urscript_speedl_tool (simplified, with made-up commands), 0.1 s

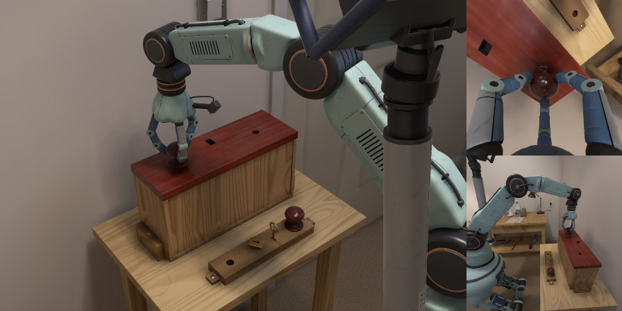R -135 695 1016, 0 100 0, -63 0 -78, 43, tips 0 -30 146, 25 15 146, -25 15 146. Base. Camera 1673, -1 58 82, 100 1 0

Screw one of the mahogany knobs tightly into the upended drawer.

speedl(in_tool([0.000, 0.000, 0.000, -0.01, 0.00, 2.08]), a=5)
rq_move(211)
set_thumb([0.000, 0.106, -0.074])
set_index([-0.109, -0.060, -0.124])
set_middle([0.104, -0.070, -0.125])
set_base([0.000, 0.000, 0.00])
